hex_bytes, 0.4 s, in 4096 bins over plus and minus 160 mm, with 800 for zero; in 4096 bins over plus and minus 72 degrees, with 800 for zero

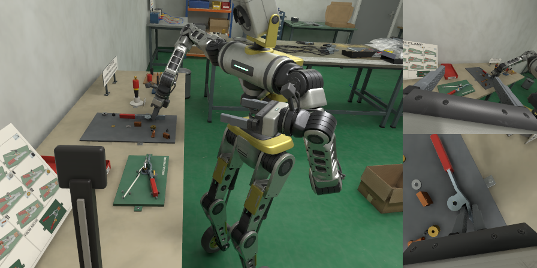R -199 630 1307, -31 95 8, 22 -1 98, 14. L 108 302 689, -84 7 53, 53 -2 85, 110. Base. Camera 648, 3 48 88, 100 -6 0

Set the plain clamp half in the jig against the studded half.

828801789800800800FED800800800800800800000800800800
